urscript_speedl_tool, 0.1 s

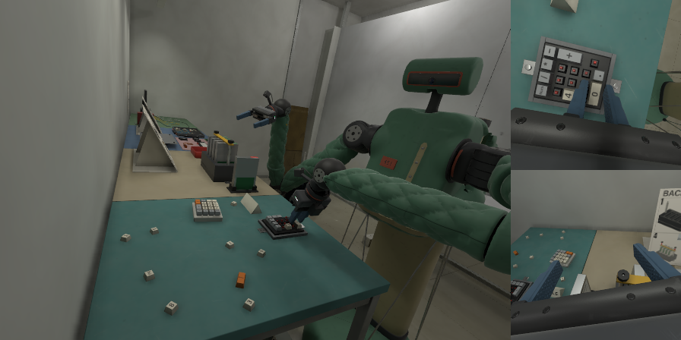R -20 96 1053, -73 35 -59, -66 -12 74, 110. L 189 349 702, -19 90 40, 91 0 43, 25. Base. Camera 391, 4 28 96, 99 -15 0

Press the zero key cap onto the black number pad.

speedl(in_tool([0.000, 0.000, 0.000, 0.00, 0.00, 0.00]), a=5) # right
rq_move(0) # right
speedl(in_tool([0.000, 0.000, 0.000, 0.00, 0.00, 0.00]), a=5) # left
rq_move(197) # left
set_base([0.000, 0.000, 0.00])
